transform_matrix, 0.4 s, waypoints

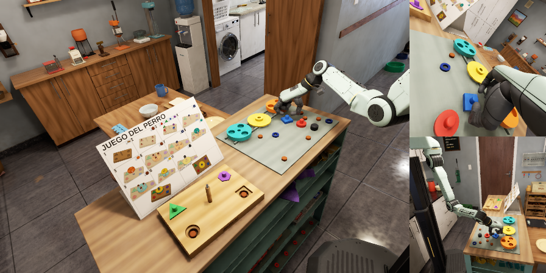R 514 -360 940, 5 1 -100, 98 18 5, 15, tips 22 32 129, 23 81 131, 8 53 89, -13 48 80. Base. Camera 388 665 1590, 42 -69 -59, -89 -43 -13
matrix: -0.184 0.982 0.050 0.514 0.983 0.184 0.009 -0.360 -0.001 0.051 -0.999 0.940; gripper: 0.015; thumb: 0.022 0.032 0.129; index: 0.023 0.081 0.131; middle: 0.008 0.053 0.089; ring: -0.013 0.048 0.080
base: 0.000 0.000 0.000

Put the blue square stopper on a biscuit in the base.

matrix: -0.184 0.982 0.051 0.515 0.983 0.184 0.008 -0.357 -0.001 0.051 -0.999 0.924; gripper: 0.009; thumb: 0.022 0.036 0.129; index: 0.023 0.074 0.130; middle: 0.007 0.053 0.089; ring: -0.013 0.049 0.079
